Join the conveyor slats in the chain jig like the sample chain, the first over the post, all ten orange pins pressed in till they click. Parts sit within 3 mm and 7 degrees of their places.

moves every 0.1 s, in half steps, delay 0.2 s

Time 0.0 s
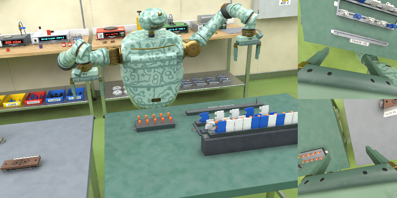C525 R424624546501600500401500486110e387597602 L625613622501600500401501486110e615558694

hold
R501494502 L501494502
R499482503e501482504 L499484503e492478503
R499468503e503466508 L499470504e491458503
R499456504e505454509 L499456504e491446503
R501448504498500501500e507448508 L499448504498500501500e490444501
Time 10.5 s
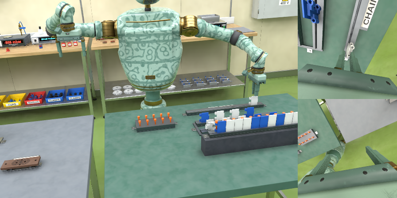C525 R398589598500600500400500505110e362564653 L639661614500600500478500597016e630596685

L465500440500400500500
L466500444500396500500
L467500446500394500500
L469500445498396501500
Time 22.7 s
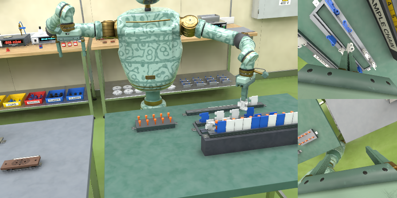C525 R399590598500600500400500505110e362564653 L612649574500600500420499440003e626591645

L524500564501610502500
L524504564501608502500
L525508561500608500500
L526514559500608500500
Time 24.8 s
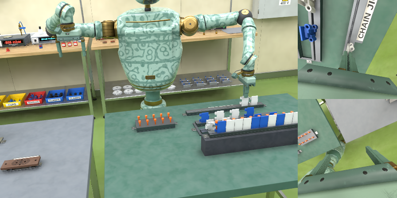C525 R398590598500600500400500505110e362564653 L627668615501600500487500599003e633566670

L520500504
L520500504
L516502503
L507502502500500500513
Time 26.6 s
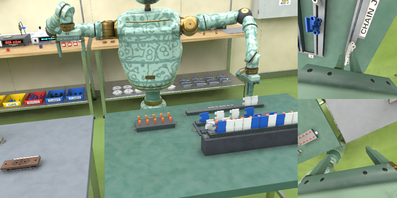C525 R398589598500600500400500505110e362564653 L634661611501600500473500596016e633564671

L515502451500402500500
L513502451500398500500
L514502453500398500500
L514500453499398498500
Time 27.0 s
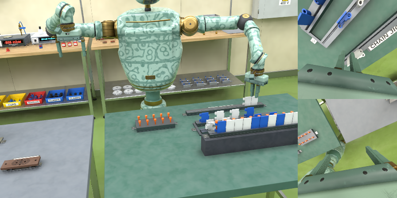C525 R398589598500600500400500505110e362564653 L637661601500600502417499555016e633573665

L514500453499398498500
L513500451499396498500
L514502453499398498500e488536464
L515502452499398498500
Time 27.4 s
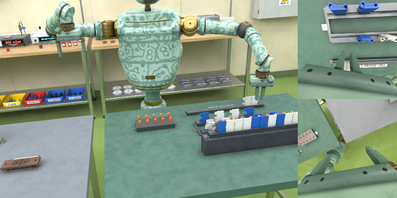C525 R398589598500600500400500505110e362564653 L640661591499600501401499483016e632584660

L515500452499398498500
L514502453500398500500
L513500451499398498500
L513500451499398498500
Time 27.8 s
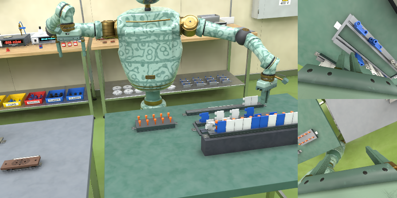C525 R398590598500600500400500505110e362564653 L642662582498600500432499427016e628591651

L515500451499398498500
L517500450499404498500
L515500452499432498500
L512500462499462498500
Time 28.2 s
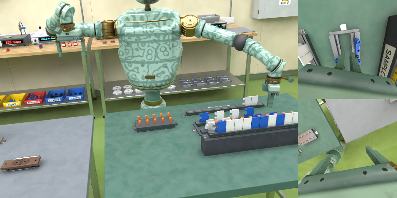C525 R398589598500600500400500505110e362564653 L646662570498600499504500400016e622595639

L507500478
L504500492499496498500
hold
hold
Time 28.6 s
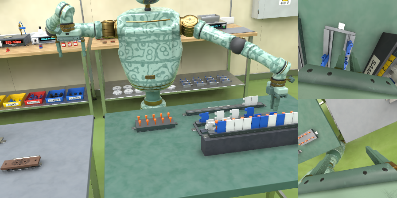C525 R398590598500600500400500505110e362564653 L647662566499600499515500401016e617596631

L501510502
L499522504499500498500
L499528504
L501524502
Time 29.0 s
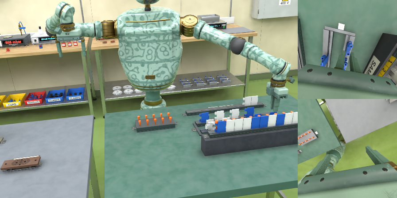C525 R398590598500600500400500505110e362564653 L647665567500600499515499401016e617596631

L500516500
L500506500500500500484
hold
hold
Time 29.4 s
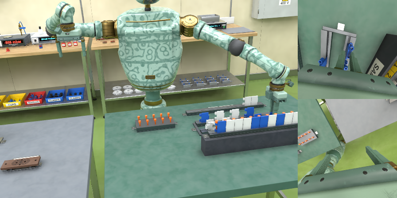C525 R398590598500600500400500505110e362564653 L647669567500600499515499401004e615598630

hold
L500496500
L500482500
L500460500500504500500
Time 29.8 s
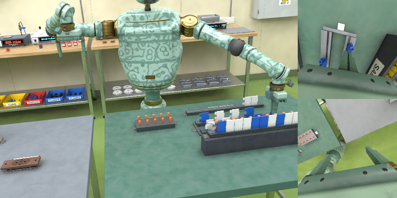C525 R398590598500600500400500505110e362564653 L647668567500600499515499401003e615598630

L499434503500524500500
L494420508500550500500
L488430521500578500500
L480452534501598502500
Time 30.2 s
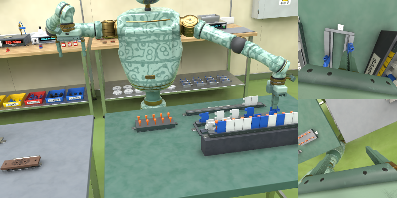C525 R398590598500600500400500505110e362564653 L647656567500600499498499400003e620594634

L474476547501608502500e537476559
L469490553501612502500
L466498556503610501500
L466498556503612501500
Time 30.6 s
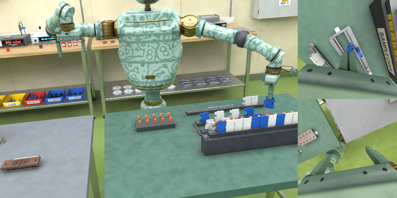C525 R399590598500600500400500505110e362564653 L642649575500600499430500428003e627588647

L468500555503612501500
L468502553501612502500
L465506552501612502500
L465510552501610502500
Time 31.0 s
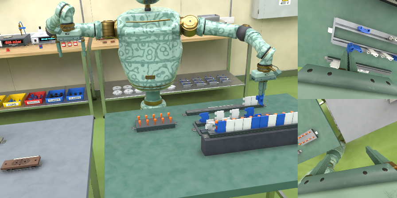C525 R399589598500600500400500505110e362564653 L634649588501600499401501511003e632582658

L464516548501610502500
L462524545500610500500
L462532538500608500500
L462536538500604500500
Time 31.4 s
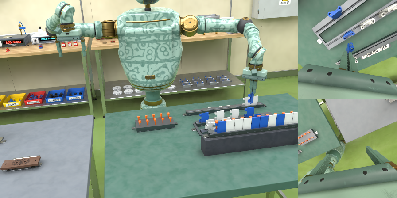C525 R398589598500600500400500505110e362564653 L627653596501600499432501573003e633574665

L464542555500578500500
L467542570500548500500
L476532567501522502500
L488518551
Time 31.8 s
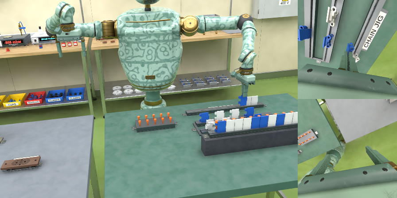C525 R398590598500600500400500505110e362564653 L619662609501600499485501599003e633569668

L496506527
hold
hold
L500500500
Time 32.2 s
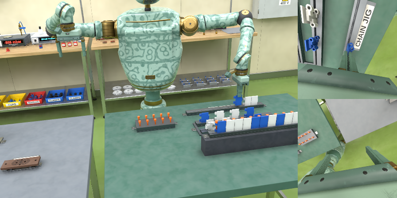C525 R398590598500600500400500505110e362564653 L618664614500600500485500599003e633565670

hold
L500508500501500497500
L500516500501502497500
L501518502
L504518501
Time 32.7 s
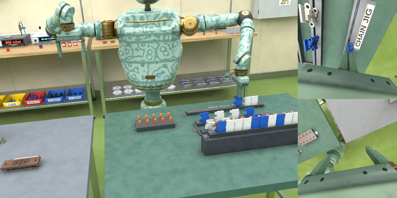C525 R398589598500600500400500505110e362564653 L618666614501600500486500599003e633567669

L509512501
L516504503
L520500504
L520500504
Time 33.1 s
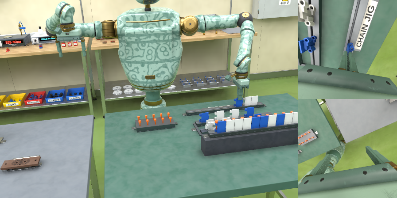C525 R398589598500600500400500505110e362564653 L620668614501600500486500599003e634568669

L516500503
L507502502500500500513
L501500502
hold
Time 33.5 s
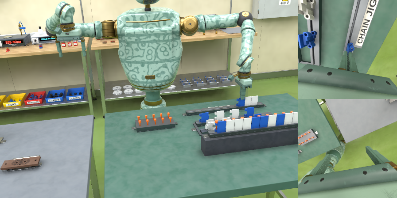C525 R398590598500600500400500505110e362564653 L623668615501600500486500599016e633567669

hold
hold
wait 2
L500484500
L499468496
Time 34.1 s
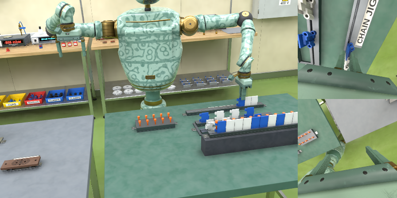C525 R398589598500600500400500505110e362564653 L623668615501600500486500599016e633567669

L492462484
L482468466
L468482443
L458496421
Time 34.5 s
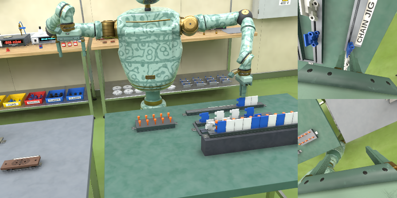C525 R398589598500600500400500505110e362564653 L622662612501600500486500599016e633566669

L453504411
L449504407e482592436
L453502411
L455500418497500499500
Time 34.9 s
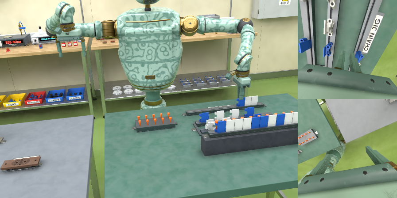C525 R399589598500600500400500505110e362564653 L613662596501600500486500599016e632584659

L466502438
L478502459
L490500482
hold
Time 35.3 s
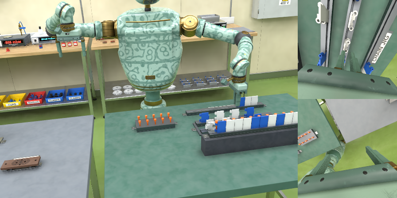C525 R398590598500600500400500505110e362564653 L605662581501600500486500599016e626594648

L500498500
hold
L500502500
L501512502
L501522504501498502500
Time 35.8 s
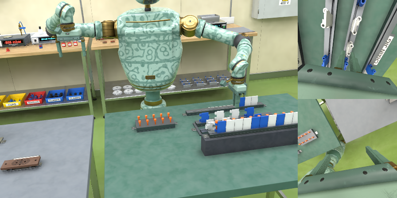C525 R398590598500600500400500505110e362564653 L604662579501600500486501599016e626595647

L501526504
L501524502
L500516500
L500506500
